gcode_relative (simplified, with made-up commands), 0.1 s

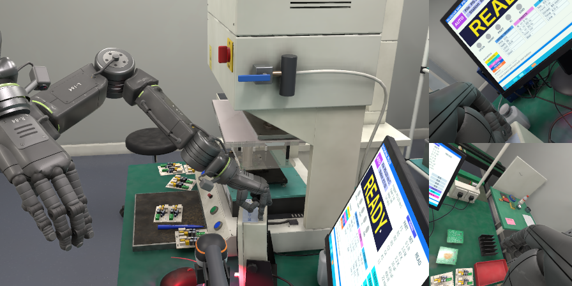R 475 37 497, 0 0 -100, 100 0 0, 81, tips 13 -10 103, 18 89 104, 3 90 105, -11 90 102, -24 88 86. L 428 578 219, 20 12 -97, -81 -53 -23, 0, tips 18 -37 67, 15 -40 105, 5 -36 63, -8 -33 56, -19 -33 51. Camera 871 -206 761, -55 75 -38, 81 59 0

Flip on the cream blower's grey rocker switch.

T1 G91 G1 X-0.3 Y-0.4 Z0.2
T2 G91 G1 X-0.3 Y-0.4 Z-1.2
